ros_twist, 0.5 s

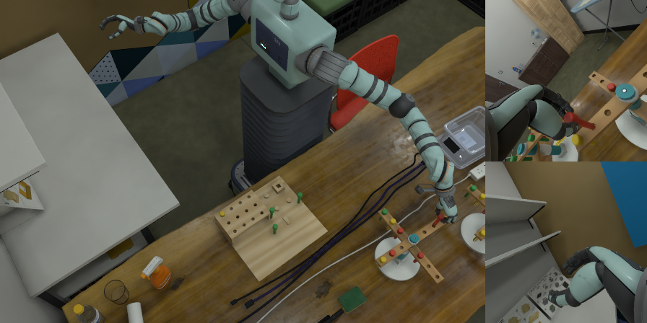R 524 -427 580, 97 -4 -22, -1 -99 15, 42, tips 13 12 104, 18 67 105, 3 67 105. L -54 818 308, -2 -1 -100, -8 -100 1, 14, tips 12 -25 104, 18 -52 105, 3 -51 105. Base. Camera 849 931 1809, -28 -41 -87, -80 60 -3

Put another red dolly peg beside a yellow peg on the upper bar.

right_twist: {linear: {x: 0.000, y: 0.000, z: 0.000}, angular: {x: 0.00, y: 0.00, z: 0.00}}
right_gripper: {position: 0.042}
right_thumb: {thumb_x: 0.000, thumb_y: 0.000, thumb_z: 0.000}
right_index: {index_x: 0.000, index_y: 0.000, index_z: 0.000}
right_middle: {middle_x: 0.000, middle_y: 0.000, middle_z: 0.000}
left_twist: {linear: {x: 0.000, y: 0.001, z: -0.110}, angular: {x: 0.00, y: 0.00, z: 0.00}}
left_gripper: {position: 0.000}
left_thumb: {thumb_x: 0.000, thumb_y: 0.000, thumb_z: 0.000}
left_index: {index_x: 0.000, index_y: 0.000, index_z: 0.000}
left_middle: {middle_x: 0.000, middle_y: 0.000, middle_z: 0.000}
cmd_vel: {linear: {x: 0.000, y: 0.000}, angular: {z: 0.000}}
